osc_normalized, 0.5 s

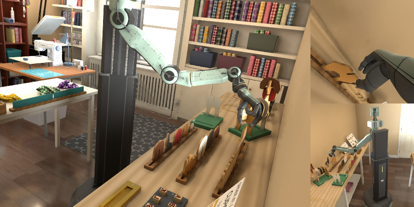R 467 645 209, 40 -30 -86, 60 80 0, 30, tips 20 32 148, 31 81 150, 8 81 150, -13 48 79. Base. Camera 1537 -10 632, -94 16 -31, 13 99 11

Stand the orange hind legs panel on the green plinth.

[0.011, 0.001, -0.183, 0.000, 0.000, 0.000, 0.65, -0.001, 0.026, 0.000, -0.001, -0.046, 0.000, 0.005, -0.042, 0.000, 0.000, 0.000, 0.000, 0.000, 0.000, 0.000]
